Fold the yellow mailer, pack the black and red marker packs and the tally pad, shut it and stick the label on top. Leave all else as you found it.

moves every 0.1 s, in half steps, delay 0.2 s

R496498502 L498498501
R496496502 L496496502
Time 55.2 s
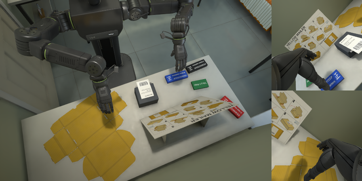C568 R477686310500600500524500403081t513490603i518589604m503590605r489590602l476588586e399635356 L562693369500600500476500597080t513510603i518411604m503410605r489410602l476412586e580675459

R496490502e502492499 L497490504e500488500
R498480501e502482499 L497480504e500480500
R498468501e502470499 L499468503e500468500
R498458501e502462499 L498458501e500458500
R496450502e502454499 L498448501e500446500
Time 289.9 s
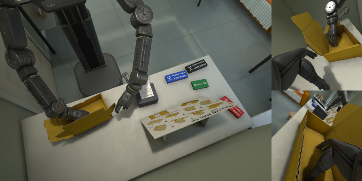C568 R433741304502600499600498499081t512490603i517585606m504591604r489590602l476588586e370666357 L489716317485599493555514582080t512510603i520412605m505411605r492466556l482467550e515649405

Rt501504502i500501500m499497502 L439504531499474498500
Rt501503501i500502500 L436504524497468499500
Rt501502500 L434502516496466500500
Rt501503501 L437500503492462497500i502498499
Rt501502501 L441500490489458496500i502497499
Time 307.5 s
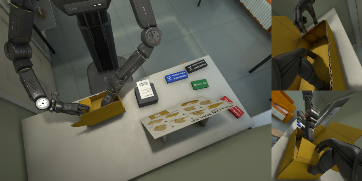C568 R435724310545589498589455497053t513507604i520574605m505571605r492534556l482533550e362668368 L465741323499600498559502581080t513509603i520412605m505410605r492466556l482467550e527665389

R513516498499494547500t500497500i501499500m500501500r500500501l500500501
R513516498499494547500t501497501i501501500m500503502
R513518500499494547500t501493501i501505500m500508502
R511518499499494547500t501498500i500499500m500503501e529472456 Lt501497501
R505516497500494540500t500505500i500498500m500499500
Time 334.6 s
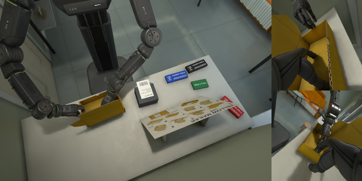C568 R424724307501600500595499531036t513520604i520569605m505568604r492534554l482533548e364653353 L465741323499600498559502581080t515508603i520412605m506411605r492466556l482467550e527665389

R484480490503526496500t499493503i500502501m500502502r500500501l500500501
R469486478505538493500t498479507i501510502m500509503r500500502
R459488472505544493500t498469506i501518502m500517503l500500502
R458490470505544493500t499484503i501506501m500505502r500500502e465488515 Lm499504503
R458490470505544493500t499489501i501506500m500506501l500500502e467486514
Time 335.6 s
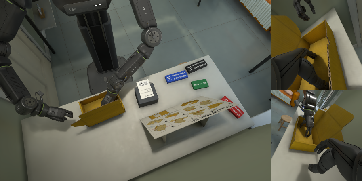C568 R412716300509600504597492477046t513511604i520568605m505569605r492534555l482533550e349648360 L465741323499600497559503581080t514508603i520412605m505411606r492466556l482467550e528666390

R509502415511510490500t500485500i500515500m500515500
R545506408510492488500t500485499i500515499m500515500 Lm499502502
R581506430509480491500 Lt501498500m500502501
R583504474504478496500 Lm500501501
R546500519502484499500
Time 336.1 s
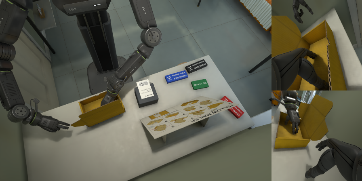C568 R413716285518598510593487465081t512492604i520588605m505587606r492534555l482533550e367652351 L465741323499600497559503581080t514509603i520412605m505412606r492466556l482467550e528666390

R504500552500494500500e444502526
R486500570500504500500 Lm499501502
R493502575497512499500 Lm499501502
R511502575492520502500 Lm499501502
R530502572487524500500
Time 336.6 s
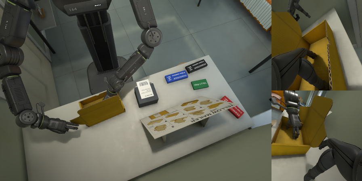C568 R419716291518598512595486471081t512490603i519589604m505589605r492534555l482533550e360652355 L465741323499600497559503581080t514508603i520412605m505411605r492466556l482467550e528666390

R547502566482526500500
R557504554481528498500 Lm499500502
R561504541481530498500i503502500
R564504528484532495500i504502500 Lm499500501
R565502514485534492500i504502499
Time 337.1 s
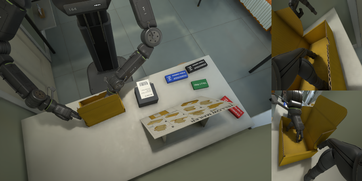C568 R426717304517598498587483454081t512490603i518588605m505589605r492534555l482533550e349649362 L465741323499600497559503581080t514508603i520412605m505411605r492466556l482467550e528666390

R565502496487536493500i504503499
R563502475491536496500i503504499
R554502466494530496500m501502500 Lm500500501
R536502473i500503499
Ri499501500m501504499 Lm500500501
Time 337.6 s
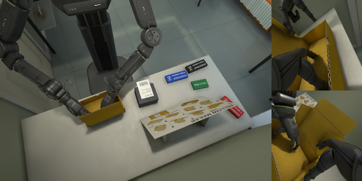C568 R439717306519597485574476437081t512490603i522589604m505588606r492534555l482533550e354660366 L465741323499600498559503581080t514508603i520412605m505411605r492466556l482467550e527666389

Ri498499500
R500502496499502503500i498499500m501506498
Rm500507498 Lm500500502
Ri499500500m500507498
Rm500508499
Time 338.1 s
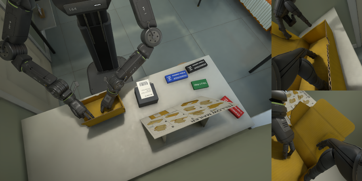C568 R443717303519597482569474432081t513490603i520589604m506586605r492534555l482533550e359665367 L465741323499600498559502581080t514508603i520412605m505410605r492466556l482467550e527665389

R502502495500500500500
Rm499508499 Lt500498500
Rm499508498
hold
R490502503501496502500 Lm500500501
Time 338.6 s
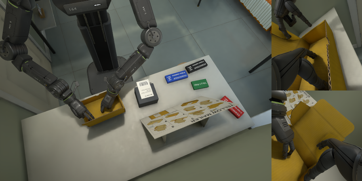C568 R443717303519597482568474432081t513490603i520589604m505588605r492534555l482533550e359665367 L465741323499600497559503581080t514508603i520412605m505410605r492466556l482467550e527666390

R466500517501484502500
R443498538503476505500m500506499e436440494
R432490557507480510500
R433486572511492512500m500502500 L501520506505500497500
R440484582510504511500m500499500
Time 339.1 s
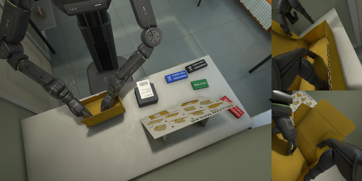C568 R437717307519597484575476438081t512490603i520589604m505594604r492534555l482533550e350657367 L465741323499600498559503581080t514507602i520412605m505410605r492466556l482467550e527666390

R451486576505510506500m500497501 L503520505
R469492549m500495501
Rm500496501 Lt499498501
hold
hold
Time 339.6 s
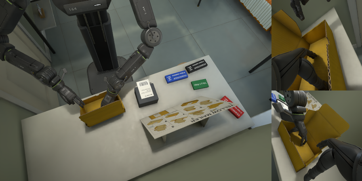C568 R427714322514598488575482436081t512490603i520589604m505593605r492534555l482533550e340653375 L465741323499600498559502581080t514507602i520412605m505410605r492466556l482467550e527665389

Rm500499500
hold
Lt499498500
R500502500
Lm501500501
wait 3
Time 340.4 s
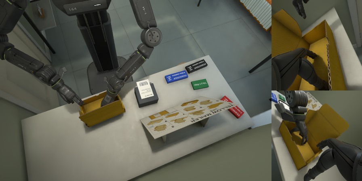C568 R426714322513598489575483436081t512490603i520589604m505590605r492534555l482533550e340653376 L465741323499600498559503581080t514507603i520412605m505410605r492466556l482467550e527665389

hold
hold
hold
Lm500501502
hold
hold
hold
R501502497
Lt498498501
hold
Lt498498500
hold
hold
hold
Lm501501501
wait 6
Lt497498501
hold
Lm501501502
Lt497498500
hold
hold
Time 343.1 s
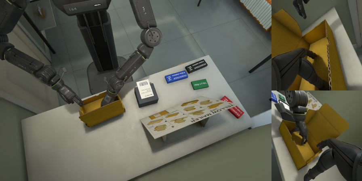C568 R426714322513598489575483436081t512490603i520589604m505590605r492534555l482533550e340653375 L465741323499600498558503581080t514508603i520412605m505410605r492466556l482467550e527666389

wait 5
R495498498 L503514505t496498500
R461490493500508500500 L503480505
R429480489500516500500 L503440505505500497500
R433480491500516500500 L500402504t500501501e541460488
L500386509502498499500t502503501m499500499e546454488
R489494505 L505402520498490501500t502504500
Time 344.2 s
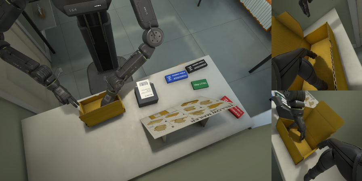C568 R418712320512599488571483431081t512490603i520589604m505590605r492534555l482533550e336650377 L465735323500600499558501581080t510506603i520412605m506411607r492466556l482467550e529664389

L512426532495482503500
L515452544491472505500
L517466552488466506500t501501500
L517474556486462507500
L518474558485460505500
